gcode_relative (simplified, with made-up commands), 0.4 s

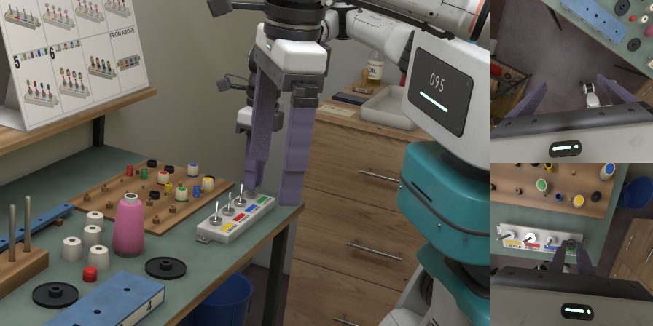R 332 -351 58, 0 0 -100, -63 -78 0, 24. L 496 290 342, 0 0 -100, 0 -100 0, 128. Camera 775 1157 696, -25 -90 -36, -97 23 11

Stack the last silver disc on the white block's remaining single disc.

T1 G91 G1 X0.3 Y-0.2 Z-13.3 A0.0 B0.0 C0.0 S0.0
